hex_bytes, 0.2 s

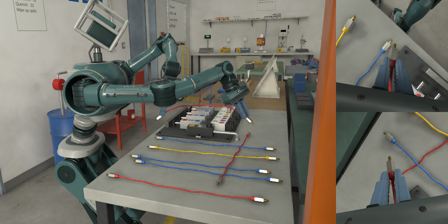R 310 329 1147, 43 90 -7, -77 33 -55, 11. L -36 336 1252, -23 96 17, -9 -20 98, 10. Base. Camera 469, -1 26 97, 100 3 0

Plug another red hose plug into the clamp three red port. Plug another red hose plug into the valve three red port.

5ED71F7937AC646A8DFF56C79527CE8265AC62BFF5800800800
